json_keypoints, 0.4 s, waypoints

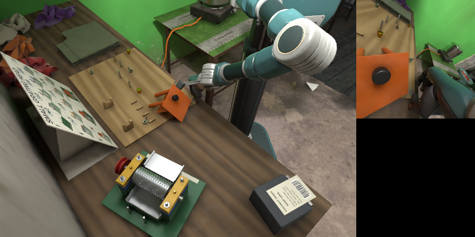R 121 -329 826, -1 -1 -100, -98 -21 1, 10, tips 17 29 106, 18 65 107, 6 44 73, -10 40 65, -21 39 59. Base. Camera 837 -440 1556, -64 4 -77, 8 100 -2
{"arm": {"points": [122.7, -328.1, 945.7, 135.7, -325.6, 825.5, 106.4, -331.8, 825.9], "thumb": [17.0, 29.3, 105.9], "index": [17.6, 64.8, 107.3], "middle": [6.0, 43.7, 73.5], "ring": [-10.2, 40.2, 65.5], "little": [-21.4, 39.1, 58.9]}, "base": [0.0, 0.0, 0.000]}

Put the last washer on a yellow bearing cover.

{"arm": {"points": [121.1, -330.3, 922.4, 135.2, -326.9, 802.4, 105.8, -333.1, 802.5], "thumb": [18.0, 29.1, 106.4], "index": [17.8, 64.7, 107.8], "middle": [6.2, 43.6, 74.5], "ring": [-10.1, 40.2, 66.6], "little": [-20.6, 39.1, 59.2]}, "base": [-0.1, 0.1, 0.000]}
